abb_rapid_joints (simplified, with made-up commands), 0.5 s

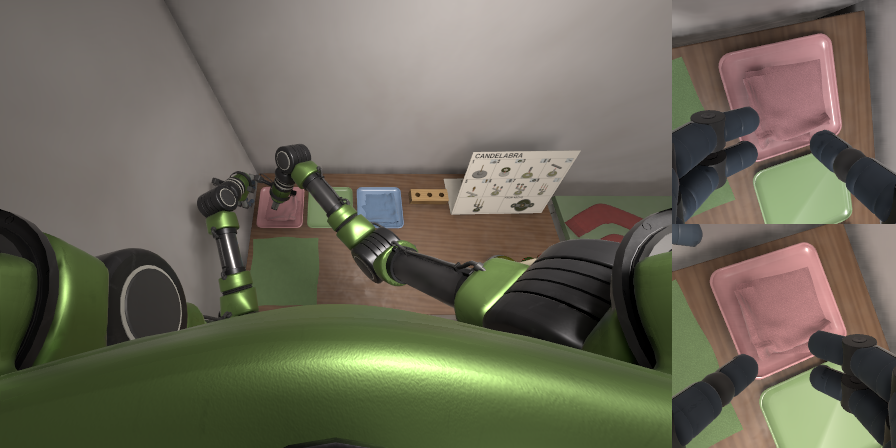R joints -39 24 73 33 -96 50, 503 205 275, 32 30 -90, 93 -29 23, 30, tips 0 -24 145, 12 23 147, -12 23 147. L joints 17 -11 113 28 -52 136, 505 304 276, 29 6 -95, 92 -29 26, 30, tips 0 24 145, 12 -23 146, -12 -23 147. Torso joints 832. Base. Head 0 69. Camera 90 2 1051, 36 0 -93, 0 -100 0
T_ROB_R: MoveAbsJ [-39.0,24.4,72.7,33.2,-96.4,49.8], v10, fine, tool0;
T_ROB_R: g_MoveTo 29.9;
T_ROB_R: Set_thumb [0.0,-24.3,145.1];
T_ROB_R: Set_index [11.5,22.8,146.5];
T_ROB_R: Set_middle [-11.5,22.6,146.8];
T_ROB_L: MoveAbsJ [16.8,-11.3,113.1,27.7,-52.4,136.4], v10, fine, tool0;
T_ROB_L: g_MoveTo 30.3;
T_ROB_L: Set_thumb [0.0,24.4,145.4];
T_ROB_L: Set_index [11.5,-23.0,146.4];
T_ROB_L: Set_middle [-11.5,-23.0,146.7];
Set_torso [831.7];
Set_base [0.0,0.0,0.0];
Set_head [-0.1,68.7];

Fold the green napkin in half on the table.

T_ROB_R: MoveAbsJ [-40.0,15.4,81.0,37.0,-92.7,61.8], v150, fine, tool0;
T_ROB_R: g_MoveTo 39.4;
T_ROB_R: Set_thumb [0.0,-28.8,145.1];
T_ROB_R: Set_index [11.5,27.4,146.5];
T_ROB_R: Set_middle [-11.5,28.2,146.7];
T_ROB_L: MoveAbsJ [16.8,-11.4,112.7,28.5,-53.1,134.7], v10, fine, tool0;
T_ROB_L: g_MoveTo 39.5;
T_ROB_L: Set_thumb [0.0,29.0,145.3];
T_ROB_L: Set_index [11.5,-27.7,146.4];
T_ROB_L: Set_middle [-11.5,-27.7,146.7];
Set_base [0.0,0.1,0.0];
